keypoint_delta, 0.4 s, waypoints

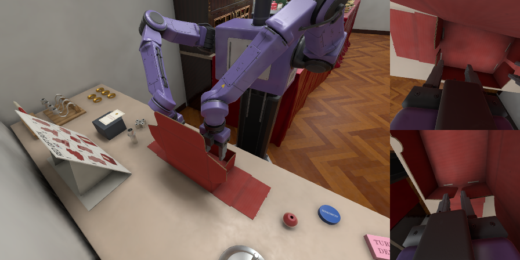R -117 534 539, 11 98 14, -64 18 -75, 28. L 30 508 434, -1 100 -1, -78 0 63, 54. Base. Camera 1393, -6 67 74, 100 9 0

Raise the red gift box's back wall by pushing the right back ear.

R498511498504500504498501497 L590500403544500468460500536 B500500500
